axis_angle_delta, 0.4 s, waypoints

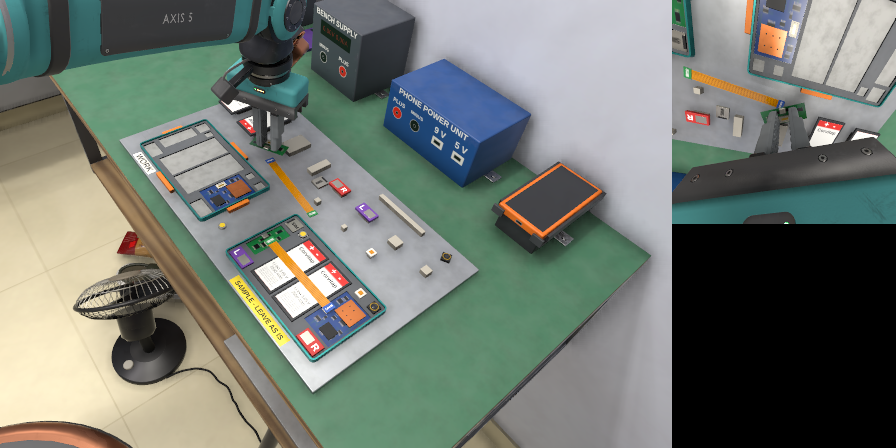R 578 412 49, 0 0 -100, -71 71 0, 15. Camera 409 -185 561, 30 59 -75, 93 -37 8

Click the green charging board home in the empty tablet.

position: -5.1 3.5 0.0; rotation: 0.00 0.00 -1.00 45.5; gripper: 1.3
